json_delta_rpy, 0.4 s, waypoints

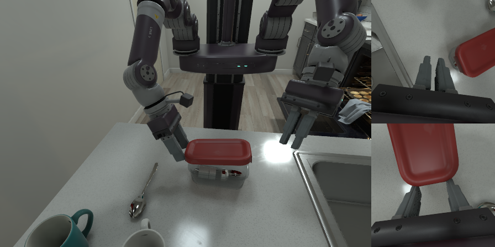R 607 -108 90, 14 43 -89, 99 -4 13, 49. L 639 142 176, 45 -30 -84, -59 -81 -3, 13. Camera 978 -11 450, -80 -18 -58, -18 98 -5

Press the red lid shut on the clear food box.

{"right": {"position": {"x": -1.0, "y": -2.6, "z": -19.9}, "rotation": {"roll": 0.0, "pitch": -0.2, "yaw": 0.3}, "grip": 0.48}, "left": {"position": {"x": -0.1, "y": -0.4, "z": 0.0}, "rotation": {"roll": 0.1, "pitch": 0.2, "yaw": -0.4}}}
